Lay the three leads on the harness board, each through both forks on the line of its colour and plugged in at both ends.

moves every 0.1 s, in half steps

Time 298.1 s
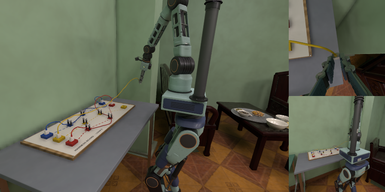C516 R494559566477590536523469592017e546431492

R417484542492532547500
R416486538493530544500
R415488534493528542500
R418492528494526540500
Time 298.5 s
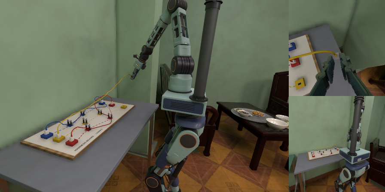C516 R476556575458582538551486585017e548434502

R426498518495520532500
R438502507497514523500
R444504496496508519500
R450506484497504513500
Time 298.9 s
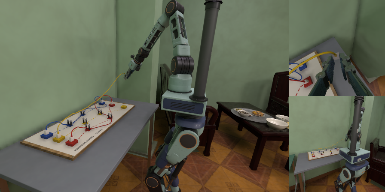C516 R463556576449576541560498580017e546438510

R462508467497498507500
R471508451498492500500
R478512443498488498500
R479518441497486497500
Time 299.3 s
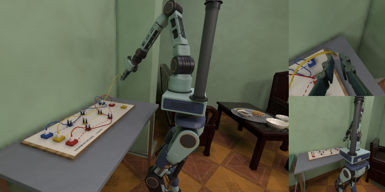C516 R457558565446576536555500583017e544438509

R479534441497486495500
R479546441497484495500
R480554443497484495500
R484556444495484495500
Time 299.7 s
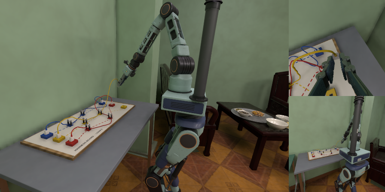C516 R452568553445579528545499589017e538441512

R496558442497484495500
R509558439497486497500
R529552443498490498500
R547548443498492498500
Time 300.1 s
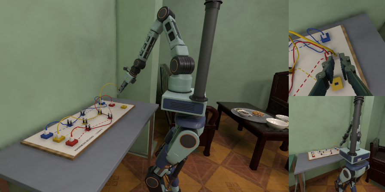C516 R456580540445580522537500593017e535445518

R556544445500494498500
R554544448500494498500
R546546457497494497500
R535548470497496497500
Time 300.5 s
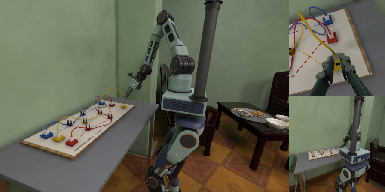C516 R467590530445581519533500594017e535449523

R517542486
R505532495500498498500
hold
R500504500
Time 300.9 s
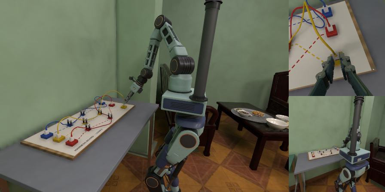C516 R469596529446582518532500595017e532455529

R500500500
hold
hold
hold
R500506498498500502500
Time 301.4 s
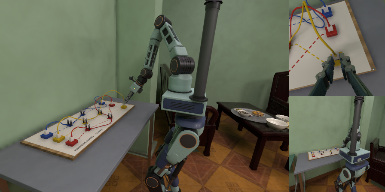C516 R469596529446582518532500595017e532455529

R497512497
R498512498498502502500
R500508500
R500508500
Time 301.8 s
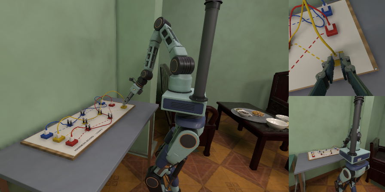C516 R468598529445581518533502594017e531458531

R500510500
R500512500
R500512500
R502518500
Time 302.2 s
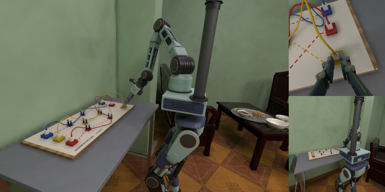C516 R469600529444581518533501594017e531459533

R502522500
hold
hold
hold
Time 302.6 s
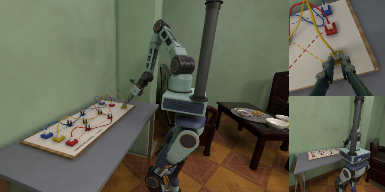C516 R469600529443580519533501594017e530461534

hold
R502518498
R502520498
R502520498
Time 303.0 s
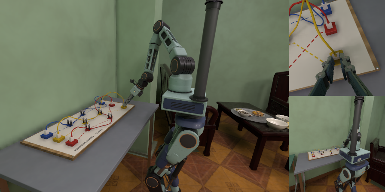C516 R469601529443580519533501594017e530462535

R502520498
hold
hold
R502514498
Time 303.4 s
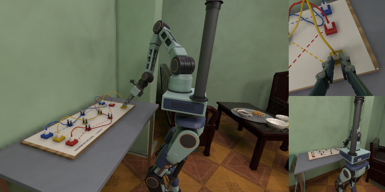C516 R469601529443580519533501594017e530462535

R500506498
R500500498
R500496500
hold
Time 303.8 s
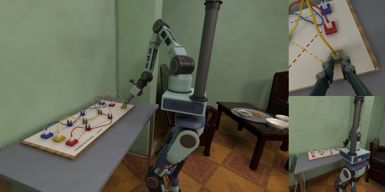C516 R469601529445581518533501594017e530461533

R500496500
hold
hold
R500500500
hold
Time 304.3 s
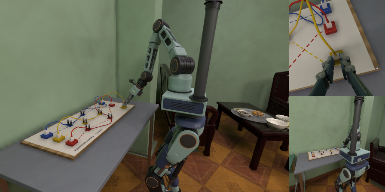C516 R468601529445581518533501594017e530460533

hold
hold
R500500500500500500511
hold
hold
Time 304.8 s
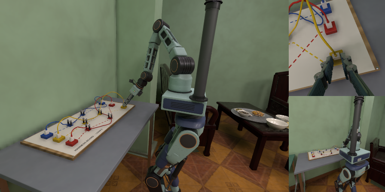C516 R468601529445581518533501594028e530460533

hold
hold
hold
R504482501493496495504
R511460504485492489500
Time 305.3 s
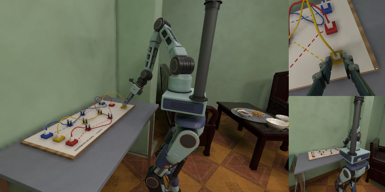C516 R469598529447583514531504595032e532458532

R524438497485496489500
R529426484487504488500
R519418465488520484500
R501418449488534482500
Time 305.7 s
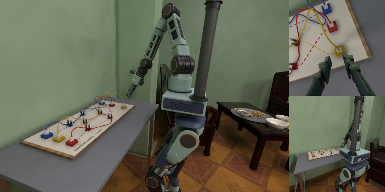C516 R474582524457590510540509591032e541441514

R478436437485536485500
R466458436482536492500
R455476434474534493500e469488433
R444488428465532489500e467504478
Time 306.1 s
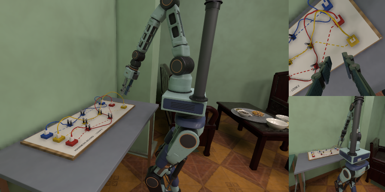C516 R466573509467594505563519575032e535433490

R436494430458532486500
R434500430454532487500
R432500429454532485500
R430500431459532482500
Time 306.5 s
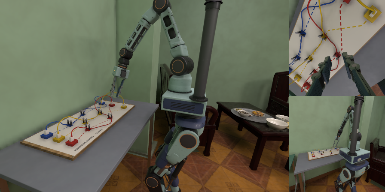C516 R452573494477595481582530549032e525437493

R429500433467534480500
R426500432477538478500
R425500434489542478500
R422502433499548478500
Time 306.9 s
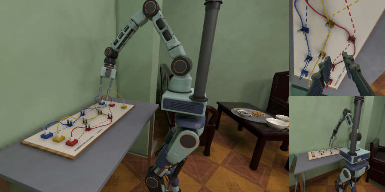C516 R436573479487595473596519519032e510444490

R422504431506552480500
R421510429513554485500
R423520426518556488500
R424532422523556493500
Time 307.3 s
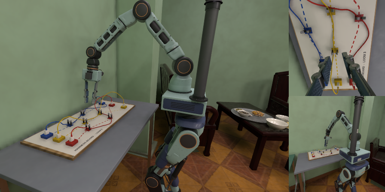C516 R420576464492599488598506480032e497451472

R428542421524552497500
R440542431520542500500
R456536446513530501500
R467528462503518503500
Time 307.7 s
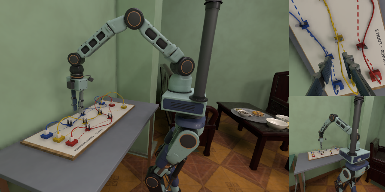C516 R408585449492600503589508455032e487464451

R479520476498510502500
hold
R500502498
hold
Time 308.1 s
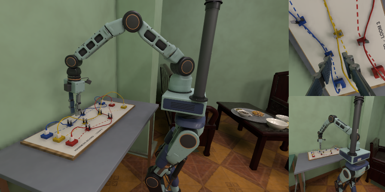C516 R407587447492600503588509453032e485467449

R500500500
R502506500
R508518500
R511532502
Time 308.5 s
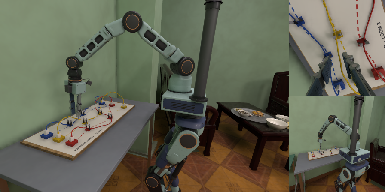C516 R408589447492600503588509453032e485468449

R508538500
R504536501500498500500
R500528502
R500518500
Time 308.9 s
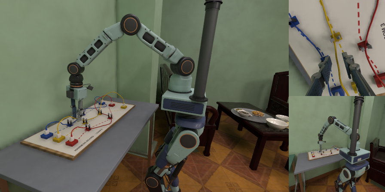C516 R408596448492600503588509453032e483471448

R500508500
R500502500
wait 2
R500500500500500500468
hold
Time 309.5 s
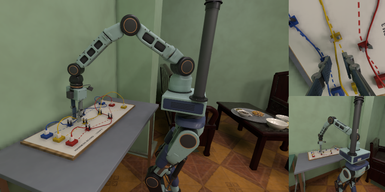C516 R408597448491600502588509453032e483471448

hold
hold
hold
hold
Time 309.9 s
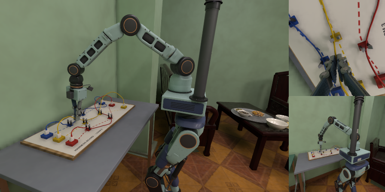C516 R408597448492600502588509453003e483471448

hold
hold
R505504503500498500500
R512514508502490500500
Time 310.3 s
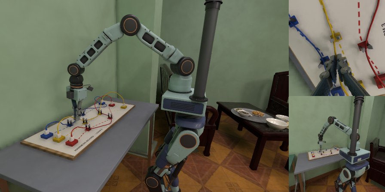C516 R409597448492600502588509454003e483471448

R519524514502484500500
R522528516502482498500
R519526514502484498500
R515526511502488500500
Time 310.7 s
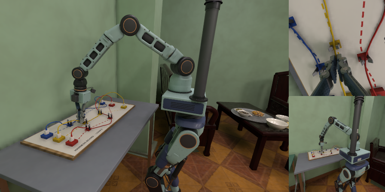C516 R413602451492600503593508465003e482471451

R510524508500492500500
R503518503
R502512502
hold
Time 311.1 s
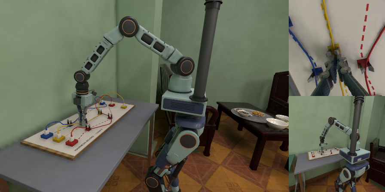C516 R414606452492600502594508468003e481473451

hold
R500502502
hold
R500502502500500500518
hold
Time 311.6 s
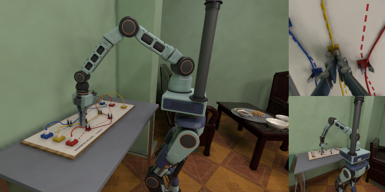C516 R414607452492600502594508468007e481473451

hold
hold
hold
hold
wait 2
